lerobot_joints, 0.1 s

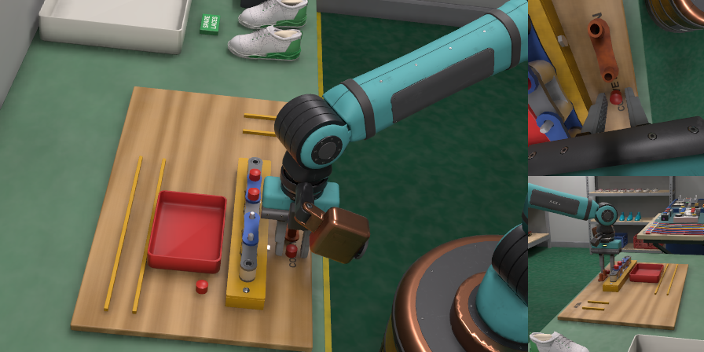R joints -6 1 106 0 73 -61, 653 60 29, 0 0 -100, -92 39 0, 28. Camera 1132 929 972, -33 -70 -63, -93 35 10
{"j1.pos": -5.8, "j2.pos": 0.9, "j3.pos": 106.3, "j4.pos": 0.1, "j5.pos": 72.6, "j6.pos": -61.4, "grip.pos": 25}

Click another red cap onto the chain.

{"j1.pos": -5.8, "j2.pos": 0.9, "j3.pos": 106.3, "j4.pos": 0.1, "j5.pos": 72.7, "j6.pos": -61.4, "grip.pos": 0}
